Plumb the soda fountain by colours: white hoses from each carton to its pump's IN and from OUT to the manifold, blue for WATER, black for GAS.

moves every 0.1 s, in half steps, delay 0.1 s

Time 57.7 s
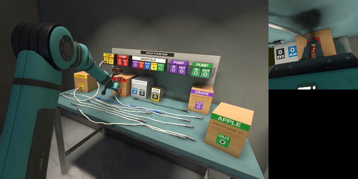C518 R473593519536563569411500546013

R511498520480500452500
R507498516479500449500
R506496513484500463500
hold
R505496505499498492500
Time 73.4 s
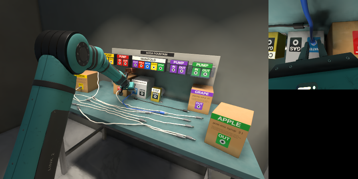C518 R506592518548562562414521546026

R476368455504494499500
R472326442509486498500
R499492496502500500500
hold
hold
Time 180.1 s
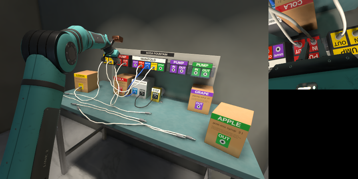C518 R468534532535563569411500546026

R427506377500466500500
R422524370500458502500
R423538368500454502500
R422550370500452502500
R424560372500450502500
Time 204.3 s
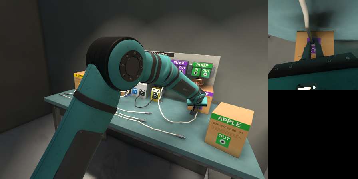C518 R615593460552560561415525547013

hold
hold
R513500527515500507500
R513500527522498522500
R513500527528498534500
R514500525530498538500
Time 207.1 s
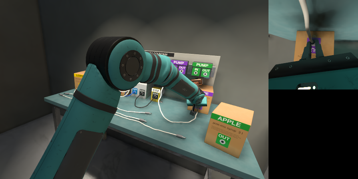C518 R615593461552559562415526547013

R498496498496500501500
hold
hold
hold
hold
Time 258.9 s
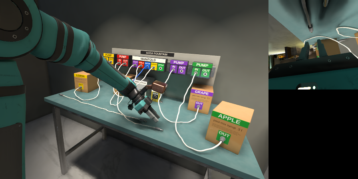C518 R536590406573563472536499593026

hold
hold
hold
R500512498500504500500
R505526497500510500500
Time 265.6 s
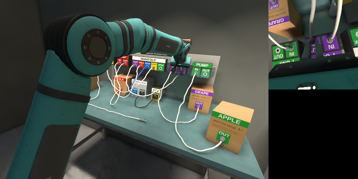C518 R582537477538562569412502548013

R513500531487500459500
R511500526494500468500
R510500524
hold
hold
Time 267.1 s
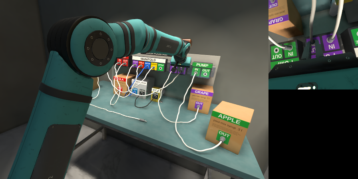C518 R582537478538562569412501548013

R496496499500500502500
R498496502
hold
R498496500500500500500
hold
hold
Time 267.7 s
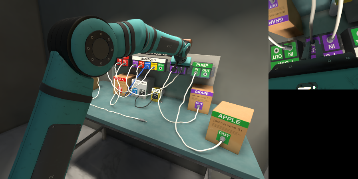C518 R582537478537562569412500548013

hold
R498498500500500500513
hold
R496496499
hold
R492492488
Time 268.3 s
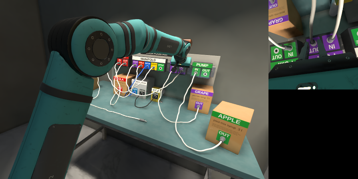C518 R582537478537563569412500548026

R483486472
R462478454500498500500
R432468439500494500500
R397468438500488500500
R365470447500480500500
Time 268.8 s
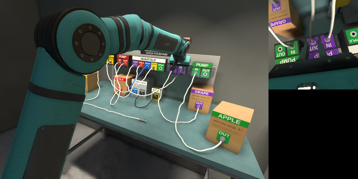C518 R575534471536562569411500546026

R344476463500474500500
R333482480500470500500
R330488493498468500500
R327492501498468502500
R328494509500468502500
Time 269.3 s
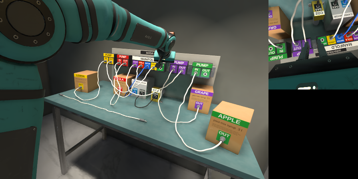C518 R547530465525562574405501531026

R327494513500466502500
R326498517500464502500
R326500519500464502500
R327506523500464502500
R329510525500466500500
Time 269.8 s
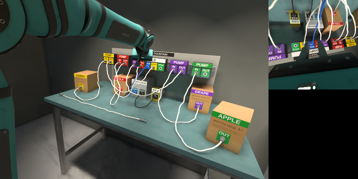C518 R511530467506563578400500507026

R330518528500464500500
R330522528500464500500
R332528530500464502500
R333534532500466502500
R335540535500466502500
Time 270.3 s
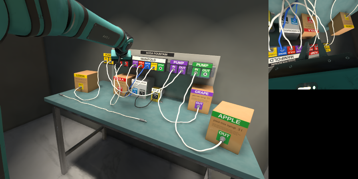C518 R476534473487563577402501483026

R337544535500466502500
R341548536500466502500
R343552538500466502500
R346560541500466502500
R346564541500466502500
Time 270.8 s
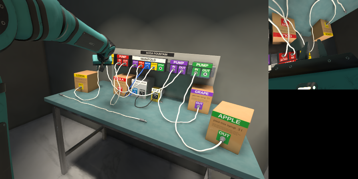C518 R443543481469563571408501460026

R350568542500466502500
R352570544500466502500
R356574545500468500500
R356576545500468500500
R358578545500468502500
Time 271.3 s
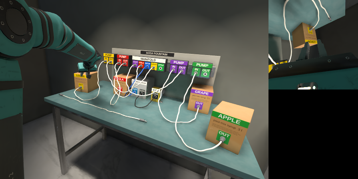C518 R409559491452563561421500438026

R360578545500468502500
R361580546500468502500
R362580544500466502500
R368580541502468502500
R381578537500468502500
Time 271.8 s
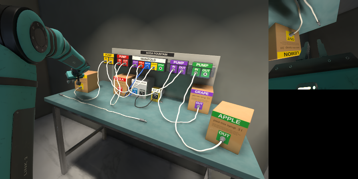C518 R379576500440564548438500422026

R407570530502472502500
R437560521500476500500
R466542510500484500500
R485522503
R494506499500496502500
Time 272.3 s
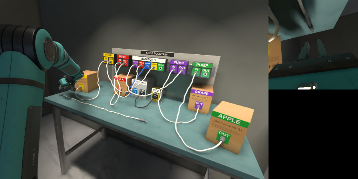C518 R364589506432564537452500412026

hold
hold
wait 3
R504496499
hold
R505496497
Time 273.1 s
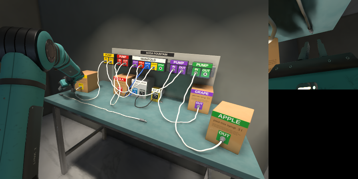C518 R363591506431563536453499412026

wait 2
R502496498
hold
R500498498
R498508500
R494522501502498500500
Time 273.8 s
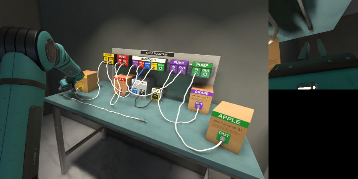C518 R363591506431563536453499412026

R491540504
R489552504502496500500
R491552502
R496544499
R498528498
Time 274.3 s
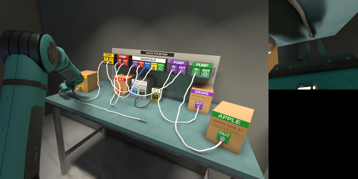C518 R361600507431563535455500411026

hold
hold
hold
R502496498500500500474
hold
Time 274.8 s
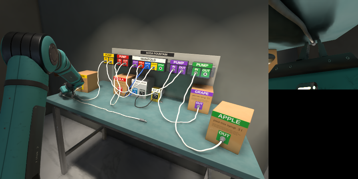C518 R361603507431563535455500411025

hold
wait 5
R501494496
R500480490504500499500
R499460482507502495500
R518434471509508494500
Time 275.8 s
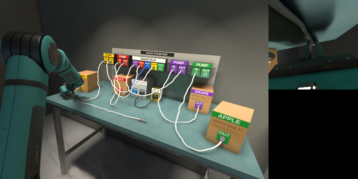C518 R361601506431563536455502411013

R543412463509516494500
R579398460509522496500
R603392460507528497500
R619394463505532497500
R626398466502536498500
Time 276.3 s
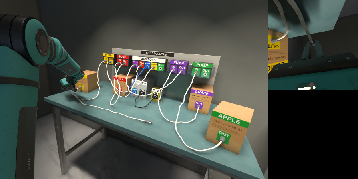C518 R374583499439563548444508418013

R630400467500536498500
R634402470500536500500
R636404470498536500500
R638408470498538502500
R642412471498538502500
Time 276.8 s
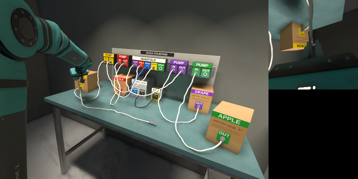C518 R404561492455563563423507437013

R644414469500540502500
R648418470500540500500
R650424471500540500500
R654430469500542500500
R656436470500542502500
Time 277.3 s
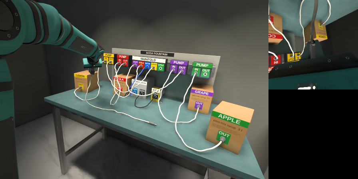C518 R435545486473563573408506461013

R658442468500544502500
R662450471500544502500
R664458469500546502500
R666466469500546502500
R668476470500546502500
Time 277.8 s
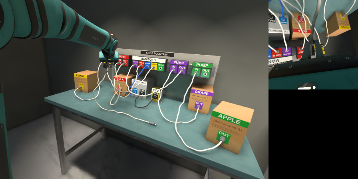C518 R465536481493562578401503489013

R670482470500546500500
R672490473500546500500
R671494476500546500500
R672498485500544502500
R672500493500542502500
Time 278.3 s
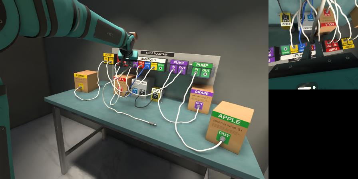C518 R500533475517562576402501521013

R672502507500540500500
R665506522500536500500
R647510541500528500500
R626512556500518500500
R593512558500510498500
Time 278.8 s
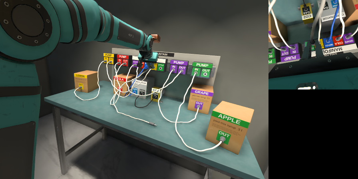C518 R534534479535563570411500545013

R564510550
R533504532
hold
hold
R498498500
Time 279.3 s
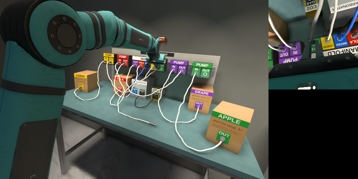C518 R545536487537563568412500547013

hold
R498498500
hold
hold
R494496499
hold
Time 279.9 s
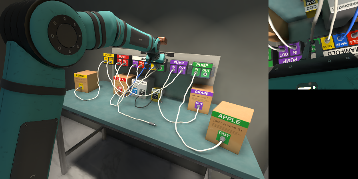C518 R545536487537563568412500547013

hold
hold
hold
R508502514
R515506527
R519508532
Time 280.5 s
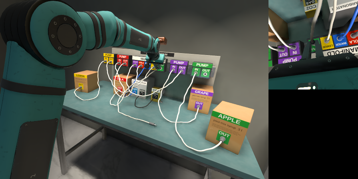C518 R545536488537563569412501547013

R515504527502500500500
R511498518
R507494516504500499500
R511498520504500499500
R513498527505502495500
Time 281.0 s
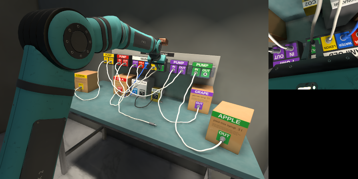C518 R548537493537562569412500547013

R517500532501502482500
R515498529495502471500
R515500531489500461500
R513498529487500459500
hold
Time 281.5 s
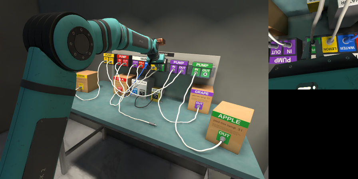C518 R549537495547561564414516548013

R512500525499498482500
R512500525506498491500
hold
hold
hold
R514500525515498509500
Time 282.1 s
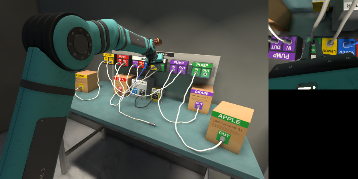C518 R549537495552559561415525547013

R514500525521498520500
R514500525527498531500
R514498523526498533500
R509498516520500524500
R503496507510500514500
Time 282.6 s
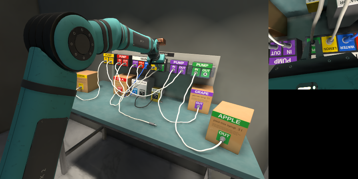C518 R549537495540562568412504547013

R498496498501500506500
R493496493497500504500
R495496495
R498496500500500500500
hold
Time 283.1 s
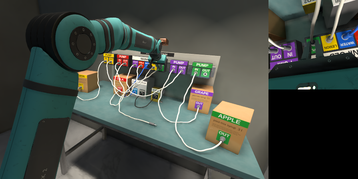C518 R549537495537563569412500548013

hold
hold
R498496500500500500513
hold
hold
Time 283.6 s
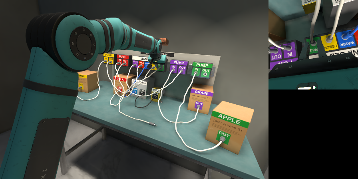C518 R549537495537563569412500548026

hold
R497496495
R491486482
R480478464500504500500
R468472433500514500500
R458478405500528500500
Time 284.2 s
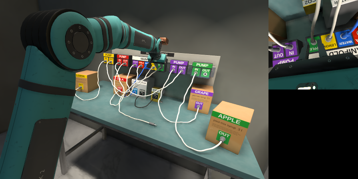C518 R548535492538563568413500549026

R457494388500544500500
R460512383500556500500
R464530384500564500500
R468544384500568500500
R470554385498572500500
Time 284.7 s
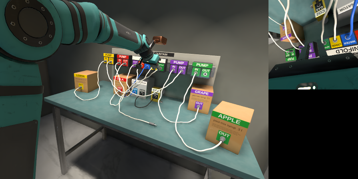C518 R539538467561563549438499578026

R472564387498574500500
R474576387498574500500
R476588388498574500500
R476600388498574500500
R476612388498574500500
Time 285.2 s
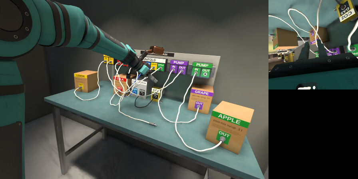C518 R534552446576563516480499598026

R478620388498574500500
R477626392498572502500
R479624403496568501500
R483616416496562501500
R487598437498550502500
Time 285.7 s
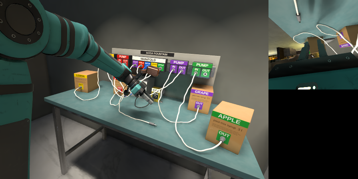C518 R530577424574563478530499595026

R493578460498538502500
R495548481
R498524491498512502500
hold
R498500498
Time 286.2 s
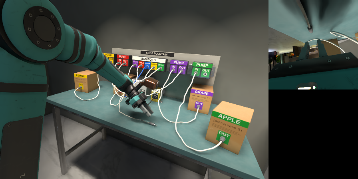C518 R529590418568563462549500587026

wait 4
R500498498
hold
hold
hold
R503512496
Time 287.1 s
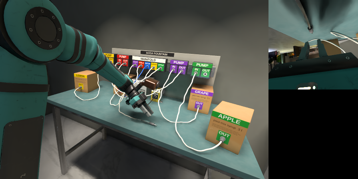C518 R529590418567563461550500587026

R507526493500502500500
R510546492500504500500
R512554492500506500500
R507554493
R505542495
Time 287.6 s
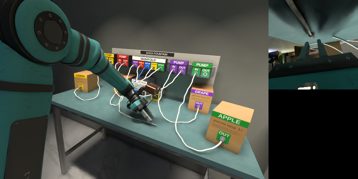C518 R530598417566563460552500586026

R501526496
hold
hold
hold
hold
R500498498500500500474
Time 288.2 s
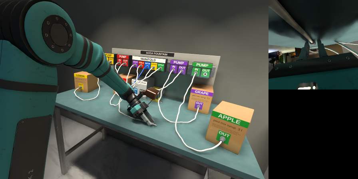C518 R531603416566563459552500585026

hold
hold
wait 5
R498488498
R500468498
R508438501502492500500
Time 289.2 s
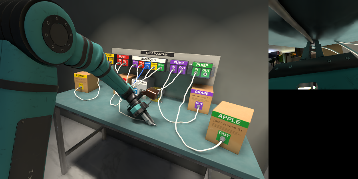C518 R531601416566563459552500585013

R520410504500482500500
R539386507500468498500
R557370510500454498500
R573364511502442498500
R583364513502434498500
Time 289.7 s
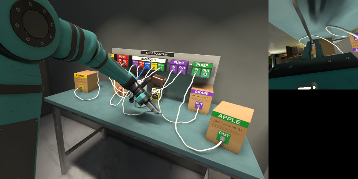C518 R540579418573563476531501595015

R588368518502430498500
R593378523502428498500
R598386530502428498500
R603396535502428498500
R603408539502430498500
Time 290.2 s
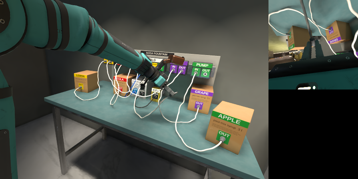C518 R559555423575564515481500598013

R600422543502434498500
R598434544502438498500
R595442548503442496500
R595450550503446496500
R596456552502446498500
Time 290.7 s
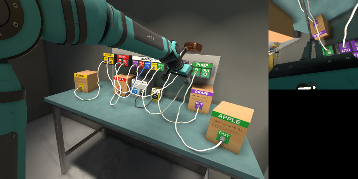C518 R578542432563564543443501582013

R601460557502446498500
R607462562502446498500
R604472564502450498500
R596482562502458500500
R578494553502472500500
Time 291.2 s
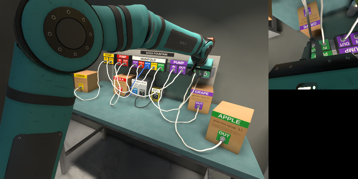C518 R602535446541564565416500554013

R558502541502484498500
R530504524502494498500
R512500510
hold
hold
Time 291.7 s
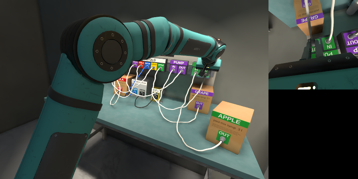C518 R609536451537563568412500548013

hold
R498498502489500506500
R499498504475500514500
R502500511460500521500
R506502513453500526500
R509502518455500524500
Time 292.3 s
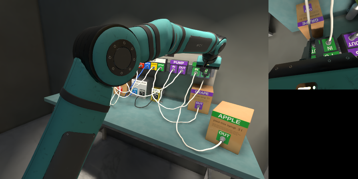C518 R610537453531575558412500548013

R510500522464500520500
R510498522477500512500
R509496520
R507496518
R505496515502500498500
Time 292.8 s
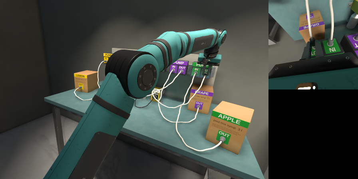C518 R613537457522588541412500548013

R502496511
hold
hold
R506496513505500497500
R512496525505500493500
